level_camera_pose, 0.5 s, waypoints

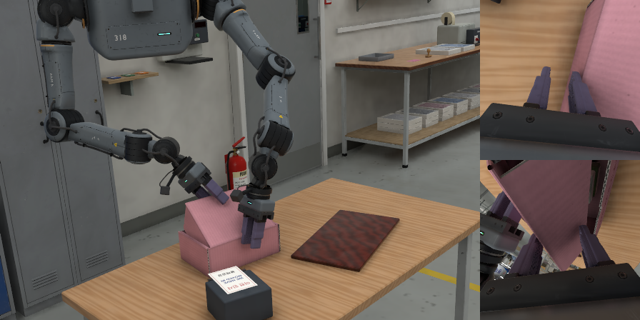R -97 570 1523, 66 74 -12, -47 54 70, 57. L -11 645 1404, -20 97 -15, -60 0 80, 30. Base. Camera 1502, -2 28 96, 100 6 0
R476643631566574488453554570057 L497661601480597485440500580030 B500500500

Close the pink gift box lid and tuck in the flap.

R474649633565575488452553570085 L497661601479597485440500580030
